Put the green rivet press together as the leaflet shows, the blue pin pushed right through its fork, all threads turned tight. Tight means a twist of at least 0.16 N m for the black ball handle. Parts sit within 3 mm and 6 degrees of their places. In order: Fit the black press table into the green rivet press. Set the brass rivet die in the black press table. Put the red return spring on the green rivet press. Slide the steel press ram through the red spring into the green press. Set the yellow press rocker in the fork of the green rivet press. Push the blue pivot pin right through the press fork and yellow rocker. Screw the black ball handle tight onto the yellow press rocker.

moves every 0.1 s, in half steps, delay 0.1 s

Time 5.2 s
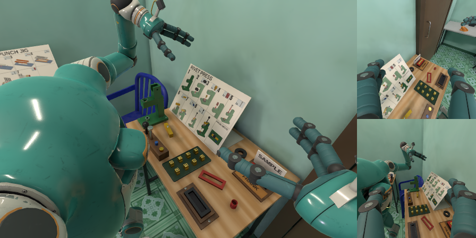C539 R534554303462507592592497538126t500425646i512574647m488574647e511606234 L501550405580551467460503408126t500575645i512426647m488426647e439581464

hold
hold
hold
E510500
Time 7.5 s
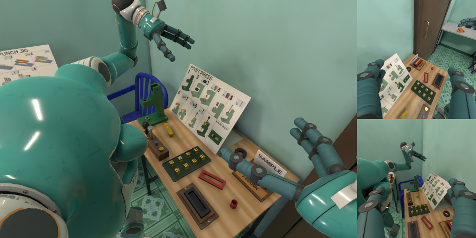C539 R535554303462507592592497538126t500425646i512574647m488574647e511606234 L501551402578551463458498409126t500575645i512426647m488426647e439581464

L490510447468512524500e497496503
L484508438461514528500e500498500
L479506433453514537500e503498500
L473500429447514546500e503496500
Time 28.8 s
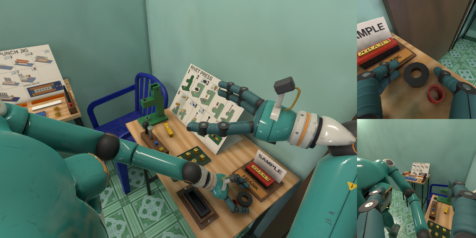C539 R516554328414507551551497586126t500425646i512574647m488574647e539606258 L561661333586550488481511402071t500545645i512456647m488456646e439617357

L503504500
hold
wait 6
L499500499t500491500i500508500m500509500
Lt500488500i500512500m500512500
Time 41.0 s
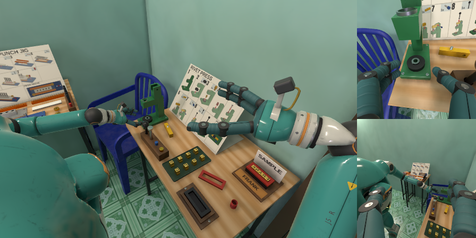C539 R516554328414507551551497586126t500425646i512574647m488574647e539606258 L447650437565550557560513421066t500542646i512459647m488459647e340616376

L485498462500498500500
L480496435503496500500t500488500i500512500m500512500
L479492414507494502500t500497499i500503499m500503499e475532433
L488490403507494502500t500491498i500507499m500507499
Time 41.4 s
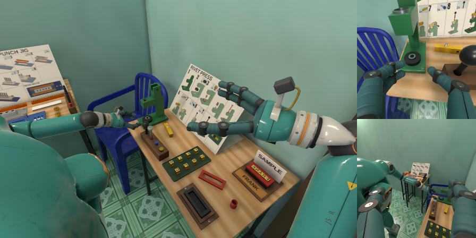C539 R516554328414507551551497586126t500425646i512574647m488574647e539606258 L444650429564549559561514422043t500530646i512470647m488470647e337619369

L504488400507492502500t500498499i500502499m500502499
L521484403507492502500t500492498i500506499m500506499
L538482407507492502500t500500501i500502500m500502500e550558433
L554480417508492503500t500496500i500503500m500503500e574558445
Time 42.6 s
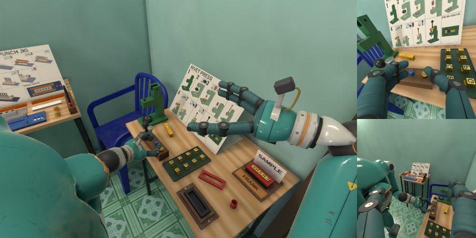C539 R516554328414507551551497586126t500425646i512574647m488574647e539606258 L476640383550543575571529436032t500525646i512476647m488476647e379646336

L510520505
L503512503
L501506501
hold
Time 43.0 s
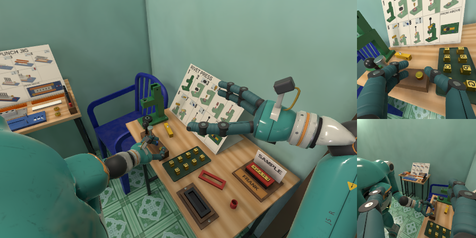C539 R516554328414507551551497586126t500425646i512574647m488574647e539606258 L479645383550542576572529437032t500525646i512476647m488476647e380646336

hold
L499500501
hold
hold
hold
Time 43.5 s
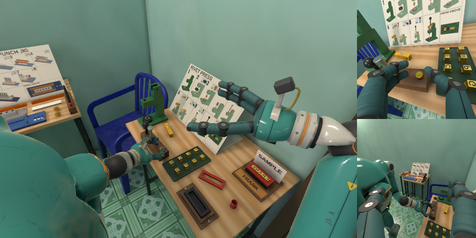C539 R516554328414507551551497586126t500425646i512574647m488574647e539606258 L479645383550542576572529437032t500525646i512476647m488476647e380646336

hold
L504512504
L509524508499500501500
L508528509
L507526507e498500510
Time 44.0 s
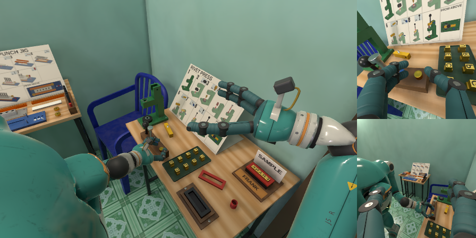C539 R516554328414507551551497586126t500425646i512574647m488574647e539606258 L480648385549543576572529437032t500525646i512476647m488476647e380646336

L503520506
L504512504
L503508503
hold
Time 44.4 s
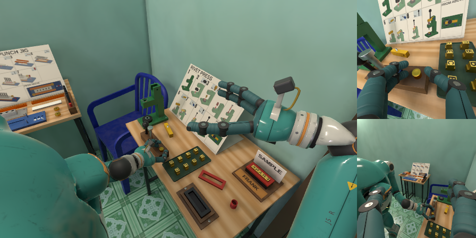C539 R516554328414507551551497586126t500425646i512574647m488574647e539606258 L481652386549543576572529437032t500525646i512476647m488476647e380646337

L500502500
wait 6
Lt500491500i500509500m500509500
Lt500498500i500502500m500502500
Lt500492497i500506498m500506498
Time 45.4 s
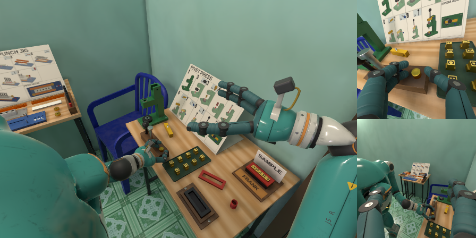C539 R516554328414507551551497586126t500425646i512574647m488574647e539606258 L481653386549543576572529437029t500523646i512477647m488477647e380646337

Lt500500499i500506500m500506500
Li500504500m500504500
Li500503501m500503501
Lt500499500i500501499m500501499
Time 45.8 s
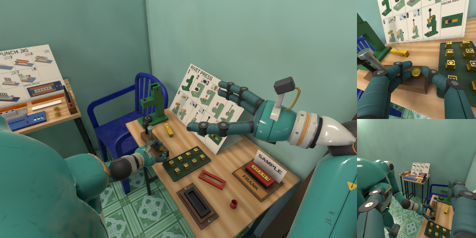C539 R516554328414507551551497586126t500425646i512574647m488574647e539606258 L481653386549543576572529437019t500520645i512484646m488484647e380646337

Lt500492498i500505498m500506498
Lt500486495i500509496m500510496
Lt500486495i500510497m500511496
Li500508497m500513495
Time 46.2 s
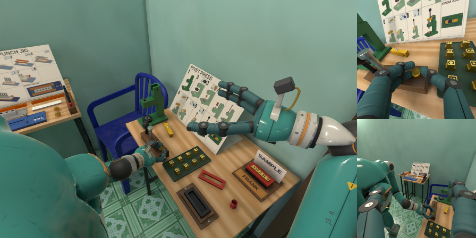C539 R516554328414507551551497586126t500425646i512574647m488574647e539606258 L481653386549543576572529437010t500515644i512490644m488485646e380646337

Lm500514495
L500490500t500490496i500503499m500515495
L500474500
L499460499
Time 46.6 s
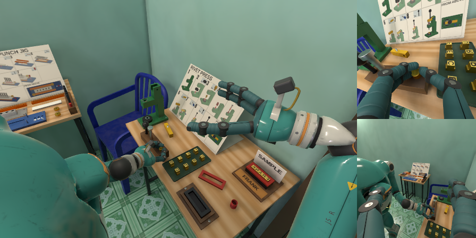C539 R516554328414507551551497586126t500425646i512574647m488574647e539606258 L481651386549543575572529437006t500514643i512497642m488484646e380646337

L494452500499502499500e507498510
L482458500500504500500
L463476501500506500500m500516494
L443492511500508500500
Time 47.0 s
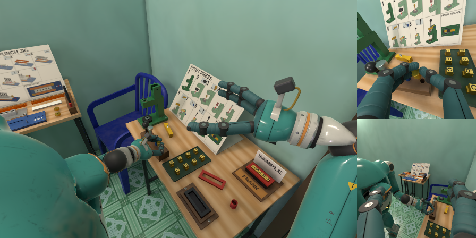C539 R516554328414507551551497586126t500425646i512574647m488574647e539606258 L478642386551543574570529435006t500514643i512497642m488484647e381646339

L423496525500510500500e406486527
L414502539500512500500e387472539
L415508552500514500500e380456546
L419510562500516500500e380442551
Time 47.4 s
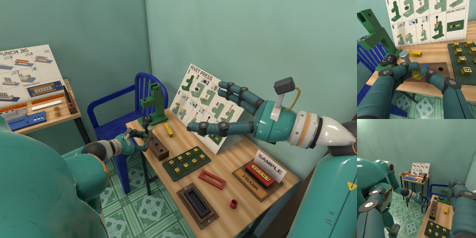C539 R516554328414507551551497586126t500425646i512574647m488574647e539606258 L462642392557543570565528429006t500514643i512497642m488485647e361643344

L425512567501518501500e387430553
L435510574501518501500e403420557
L446506583500516500500e423414561
L461508591500516500500e448418568
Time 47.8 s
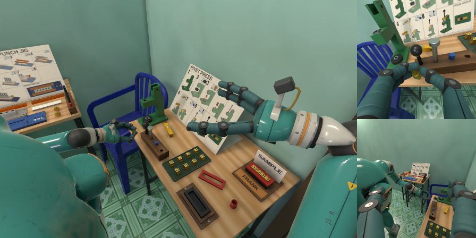C539 R516554328414507551551497586126t500425646i512574647m488574647e539606258 L446644407566543562555529421006t500514643i512497642m488485647e337627356

L482508597500516500500e476426575
L499506598500514500500
L508504592500512500500
L518512580501510501500
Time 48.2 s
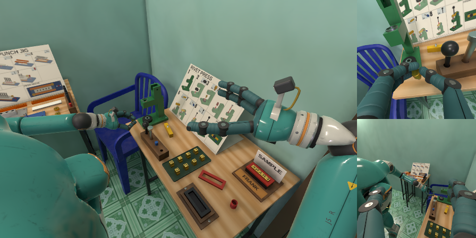C539 R516554328414507551551497586126t500425646i512574647m488574647e539606258 L443645428573542554546529416006t500514643i512497642m488485647e330611372

L534512569501508501500
L545512554500506500500m500517493
L546510539500504500500
L538508528
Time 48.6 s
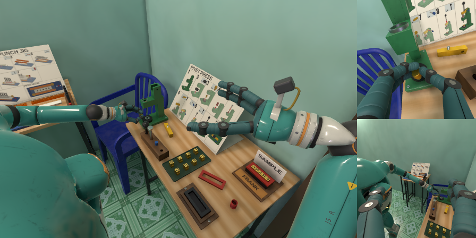C539 R516554328414507551551497586126t500425646i512574647m488574647e539606258 L451648442576542550540529413006t500514643i512497642m488485647e339606384

L523506517
L512504508e513494512
L508500503e508492509
L504500502e504498504
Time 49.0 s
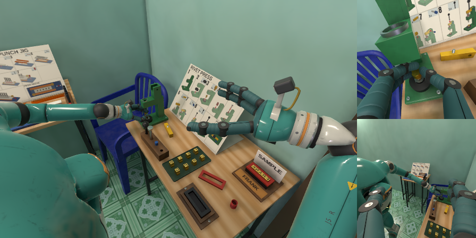C539 R516554328414507551551497586126t500425646i512574647m488574647e539606258 L456649445576542549540529413006t500514643i512497642m488485647e345606388

Le501502501
hold
hold
hold
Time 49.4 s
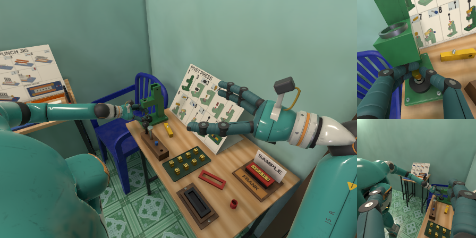C539 R516554328414507551551497586126t500425646i512574647m488574647e539606258 L457649445576542549540529413006t500514643i512497642m488485647e346606389

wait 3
L500500500501500501500
L500500500505500503500t500491497
L501500499507500505500
L501502499507500505500
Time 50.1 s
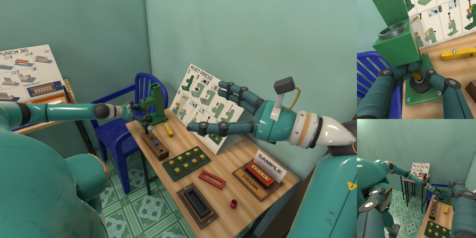C539 R516554328414507551551497586126t500425646i512574647m488574647e539606258 L457650445575542550539532414006t500514644i512497642m488485647e346606388

L503504500505500503500
L500506500504500502500
L500508500
L500510500
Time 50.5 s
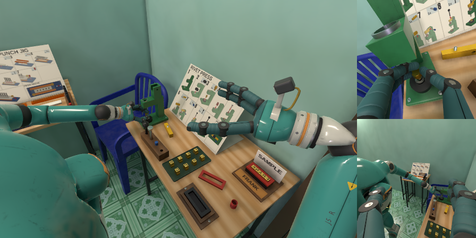C539 R516554328414507551551497586126t500425646i512574647m488574647e539606258 L457651445574542552539536415006t500515644i512497642m488485646e346608388

hold
L500502500
hold
hold
L500508500
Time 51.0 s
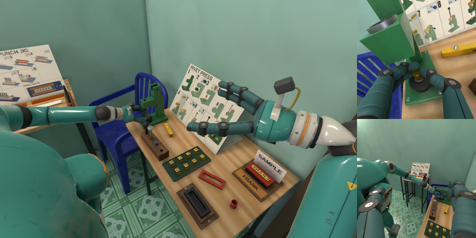C539 R516554328414507551551497586126t500425646i512574647m488574647e539606258 L457652445574542552539536415006t500515644i512497642m488485646e347609387

L500514500
L500512500
hold
L500502500
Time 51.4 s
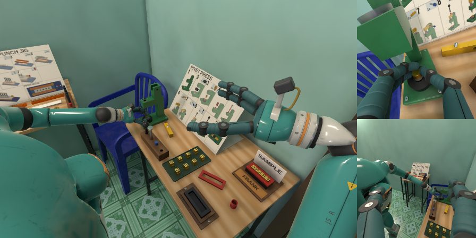C539 R516554328414507551551497586126t500425646i512574647m488574647e539606258 L457654445575542552539536415006t500515644i512497642m488485646e347611386

hold
Lt500489496i500501500m500518492
hold
Lt500492497m500513495
Lt500497499m500504499
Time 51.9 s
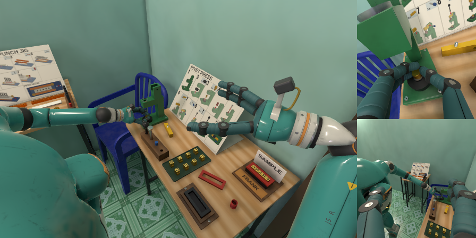C539 R516554328414507551551497586126t500425646i512574647m488574647e539606258 L457654445574542552539536415006t500515644i512498642m488485646e347611386

Lt500501500i500498500m500499500
L499498499t500502500i500497500m500498500
L497498497t500503500i500495501m500497500
L487488488t500504500i500495501m500496500
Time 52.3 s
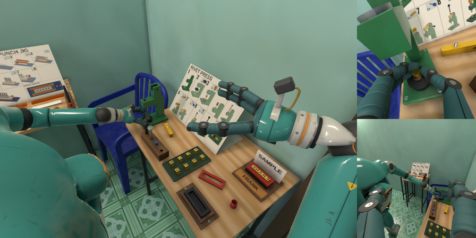C539 R516554328414507551551497586126t500425646i512574647m488574647e539606258 L457654445574542552539536415010t500517645i512496642m488483647e347611386

L473478476t500509500i500484503m500491500
L463474455499502501500i500483504m500493500
L458476435499504501500t500506501i500485503
L462482416499506501500
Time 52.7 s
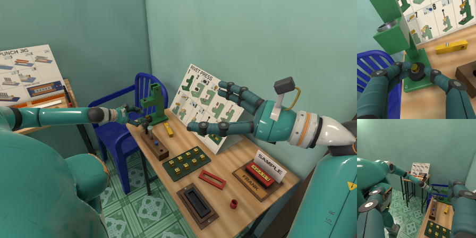C539 R516554328414507551551497586126t500425646i512574647m488574647e539606258 L450649438575543551538536415030t500525645i512481645m488476647e340608383

L472490402499506501500i500496501
L486494397499506501500i500497501e464506457
L499494397497506503500
L516494397497508503500i500499500
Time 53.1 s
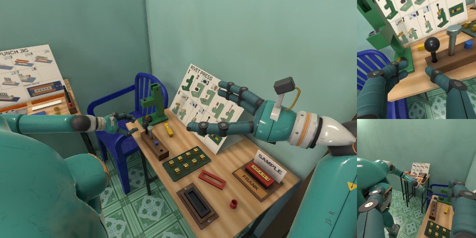C539 R516554328414507551551497586126t500425646i512574647m488574647e539606258 L445647416576545547534535413035t500527646i512475647m488475647e329608374

L532494401497508503500
L549492408499508501500
L560494414499508501500e551552497
L567494419497510503500
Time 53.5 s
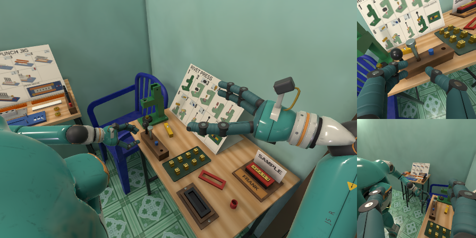C539 R516554328414507551551497586126t500425646i512574647m488574647e539606258 L453645395578547542528534410035t500527646i512475647m488475647e332616368

L571492420497510503500
L571490420497508503500e583554493
L571492420497508503500e588548494
L574492423497510503500
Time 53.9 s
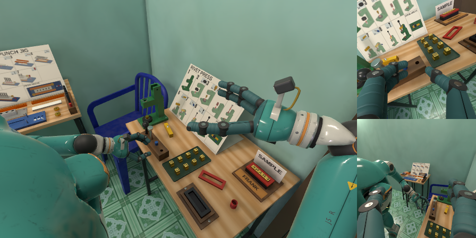C539 R516554328414507551551497586126t500425646i512574647m488574647e539606258 L469643377580549536521533408035t500527646i512475647m488475647e348628368

L574492426496510504500
L574488426497510503500e599534481
L575490425497510503500e600526480
L578492428497508503500e600520477
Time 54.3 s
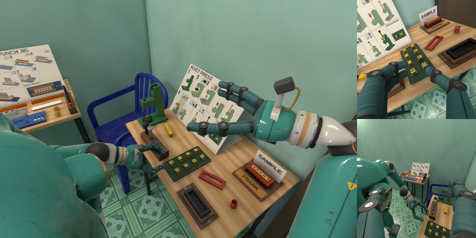C539 R516554328414507551551497586126t500425646i512574647m488574647e539606258 L485641360581551529514531406035t500527646i512475647m488475647e369637364

L582494432497508503500e601512474
L584496438497508503500e598506474
L587498441497510503500e595500474
L591502446499510501500e591492475
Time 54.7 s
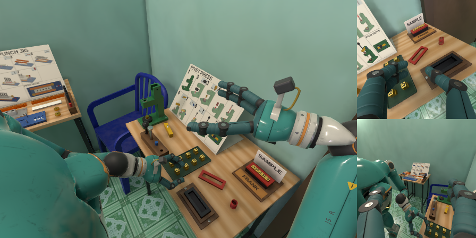C539 R516555328414507551551497586126t500425646i512574647m488574647e539606258 L504640345581554523507530405035t500527646i512475647m488475647e391640358

L592504450499508501500e588486475
L595506456499506501500e585480475
L597510462499506501500e583476476
L598512466497508500500e581470476
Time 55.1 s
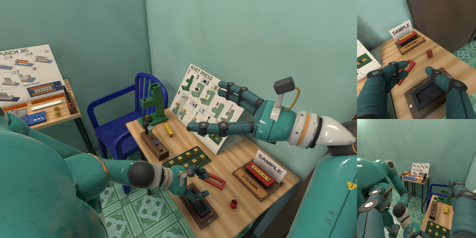C539 R516554328414507551551497586126t500425646i512574647m488574647e539606258 L525641334582555518501529404035t500527646i512475647m488475647e411637352

L595518471496506501500e574468477
L578526482499504501500
L556538490499504501500
L531534499
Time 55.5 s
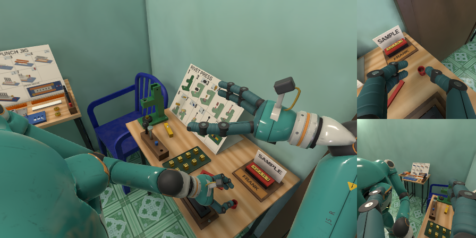C539 R516554328414507551551497586126t500425646i512574647m488574647e539606258 L544646328582556513497528404035t500527646i512475647m488475647e427631347

L513524502
L504514502
L501508501
hold
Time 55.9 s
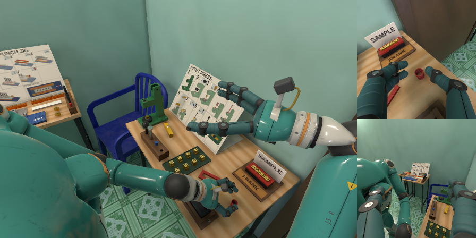C539 R516554328414507551551497586126t500425646i512574647m488574647e539606258 L547651328582556512496527404035t500527646i512475647m488475647e429630345

hold
hold
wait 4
L506512497499500499500
L511522498
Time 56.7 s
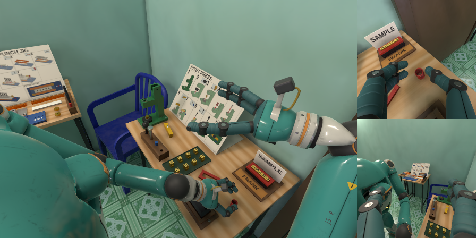C539 R516554328414507551551497586126t500425646i512574647m488574647e539606258 L547651328582556512496527404035t500527646i512475647m488475647e429630345

L511526498
L510522499
L507518499
L506512500
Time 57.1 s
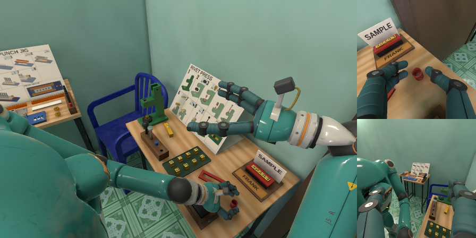C539 R516554328414507551551497586126t500425646i512574647m488574647e539606258 L549656327582556512497526404035t500527646i512475647m488475647e430630343

L503508500
L501506501
hold
L500500500
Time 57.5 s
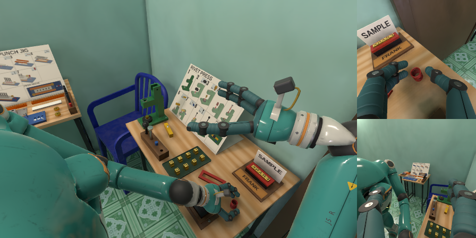C539 R516554328414507551551497586126t500425646i512574647m488574647e539606258 L550658328582556512497526404035t500527646i512475647m488475647e430629343

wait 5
Lt500494500i500505500m500506500
hold
Lt500494500i500505500m500506500
Lt500495500i500505500m500505500
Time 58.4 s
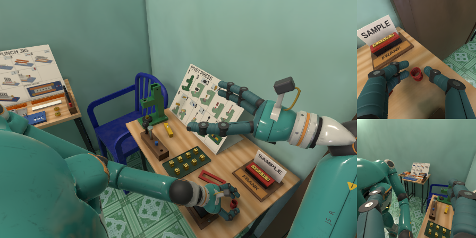C539 R516554328414507551551497586126t500425646i512574647m488574647e539606258 L550658328582556512497526404028t500523646i512478647m488478647e430629343

Lt500498500i500502500m500501500
Lt500496499i500503499m500504499
Lt500493497i500505498m500506498
Lt500491496i500506498m500508497
